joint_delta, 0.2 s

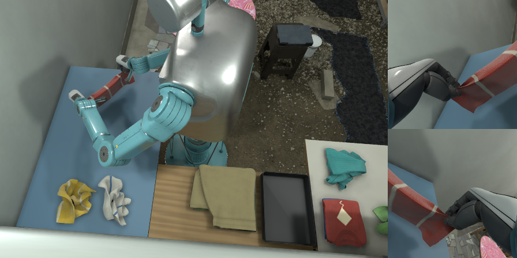R joints 15 12 -47 99 -34 -83 73, 457 -126 149, 26 -12 -96, 87 -40 28, 2, tips 16 34 125, 22 52 126, 6 51 126. L joints 41 28 -60 77 21 -31 32, 576 119 148, 27 -12 -96, -87 40 -29, 3, tips 15 -32 125, 22 -49 125, 7 -50 126. Torso joints 438. Base. Camera -115 541 1213, 10 -39 -92, -96 -30 2

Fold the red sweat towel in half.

R522514511477523545487498t503531486i497477489m499489494 L493476525478462500521497t503465485i496521489m498512493 B500500500
